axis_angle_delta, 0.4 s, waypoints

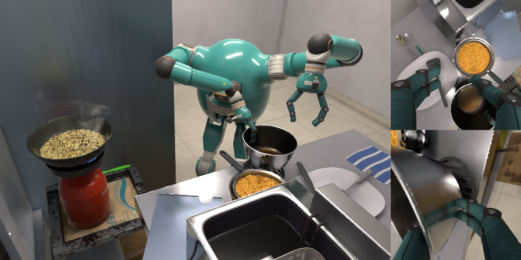R 364 182 875, 32 50 -80, -46 -66 -59, 0, tips 0 -8 145, 12 7 147, -12 7 146. L 562 363 1131, 34 1 -94, 4 -100 0, 50, tips 0 34 146, 12 -34 146, -12 -33 147. Camera 1491 311 1641, -79 -27 -54, -33 94 2

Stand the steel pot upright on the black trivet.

right position: 0.0 0.0 -1.5; rotation: 0.89 -0.45 -0.08 1.2; thumb: 0.0 2.3 -1.5; index: 0.0 -2.3 -1.2; middle: 0.0 -1.1 -0.4
left position: 0.0 0.0 0.0; gripper: 5.1; thumb: 0.0 0.1 0.0; index: 0.0 0.0 0.0; middle: 0.0 0.0 0.0
